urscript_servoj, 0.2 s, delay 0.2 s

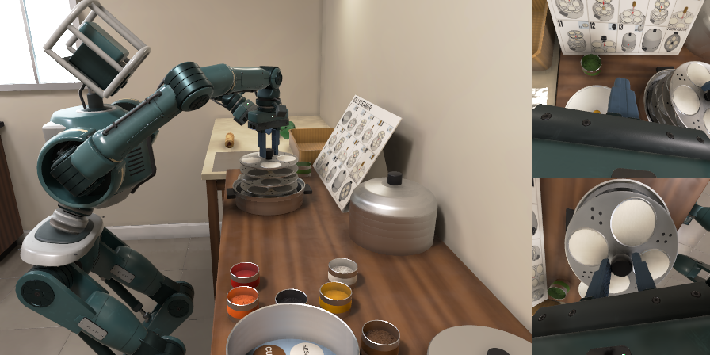R joints 126 0 -116 66 -46 85 111, 488 25 980, -1 0 -100, -83 -55 0, 32. L joints 109 65 -89 126 -111 68 53, 499 213 999, 75 -18 -64, -23 -97 0, 0. Torso joints 247. Base. Camera 423 -1134 1315, 4 94 -34, 100 -5 -2
servoj([2.2049, 0.0073, -2.0314, 1.1525, -0.8045, 1.4876, 1.9455]) # right
rq_move(180) # right
servoj([1.9063, 1.1370, -1.5473, 2.1955, -1.9384, 1.1784, 0.9324]) # left
rq_move(255) # left
set_torso([0.247])
set_base([0.000, 0.000, 0.0000])

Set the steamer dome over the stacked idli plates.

servoj([2.2034, 0.0074, -2.0336, 1.1540, -0.8059, 1.4847, 1.9488]) # right
rq_move(157) # right
set_base([0.000, 0.000, 0.0001])
